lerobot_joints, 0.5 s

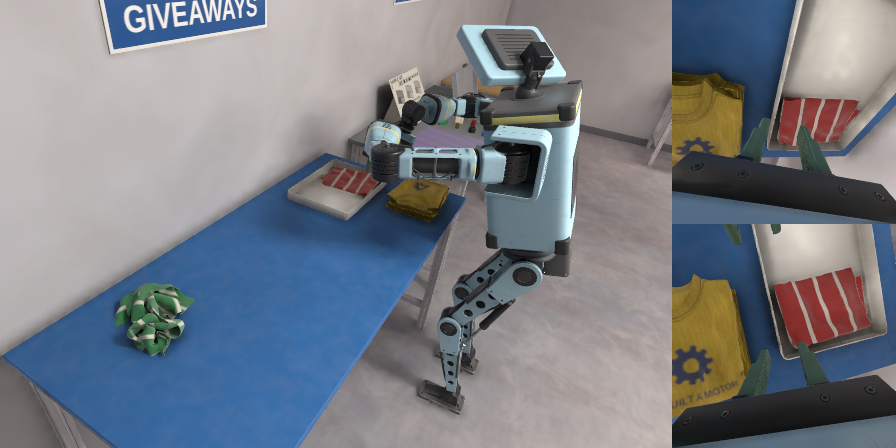R joints 91 39 -79 103 74 -73 -29, 517 -127 948, 21 27 -94, 98 -1 22, 39. L joints 99 26 -91 97 75 -68 -20, 518 35 946, 20 -27 -94, 98 0 21, 39. Torso joints 472. Base. Camera -45 1446 1694, 37 -74 -56, -87 -49 8
{"right_j1.pos": 90.6, "right_j2.pos": 39.5, "right_j3.pos": -79.4, "right_j4.pos": 103.0, "right_j5.pos": 73.7, "right_j6.pos": -72.6, "right_j7.pos": -28.9, "right_grip.pos": 35, "left_j1.pos": 99.1, "left_j2.pos": 26.0, "left_j3.pos": -90.7, "left_j4.pos": 96.5, "left_j5.pos": 75.3, "left_j6.pos": -67.8, "left_j7.pos": -19.5, "left_grip.pos": 36, "t1.pos": 472.2, "forward.pos": 0.0, "left.pos": 0.0, "turn_left.pos": 0.0}

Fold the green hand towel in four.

{"right_j1.pos": 90.6, "right_j2.pos": 39.5, "right_j3.pos": -79.4, "right_j4.pos": 103.0, "right_j5.pos": 73.7, "right_j6.pos": -72.6, "right_j7.pos": -28.8, "right_grip.pos": 35, "left_j1.pos": 99.1, "left_j2.pos": 26.0, "left_j3.pos": -90.7, "left_j4.pos": 96.6, "left_j5.pos": 75.3, "left_j6.pos": -67.8, "left_j7.pos": -19.5, "left_grip.pos": 36, "t1.pos": 472.2, "forward.pos": 0.0, "left.pos": 36.3, "turn_left.pos": 0.0}
